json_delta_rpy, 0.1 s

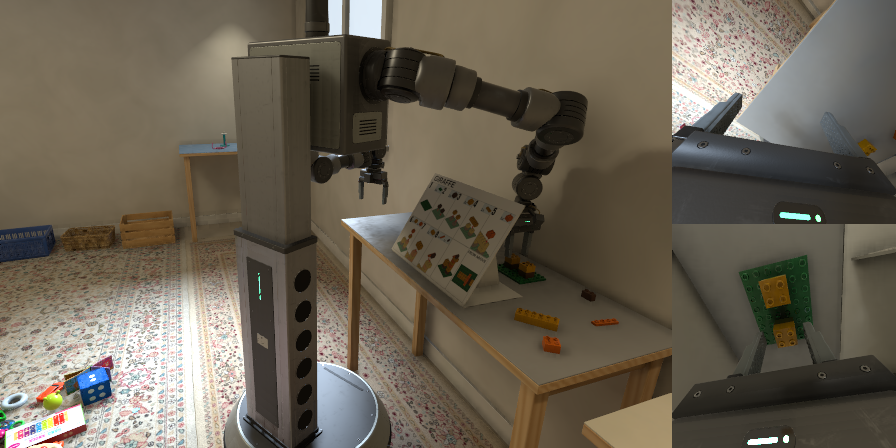R 461 -453 64, 0 0 -100, -87 49 0, 52. L 590 194 88, 0 0 -100, 0 -100 0, 110. Base. Camera -809 -823 551, 71 62 -32, 66 -75 1

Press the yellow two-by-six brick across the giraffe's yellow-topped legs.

{"right": {"position": {"x": -11.2, "y": -16.5, "z": 8.4}, "rotation": {"roll": 0.0, "pitch": 0.0, "yaw": 2.5}}}
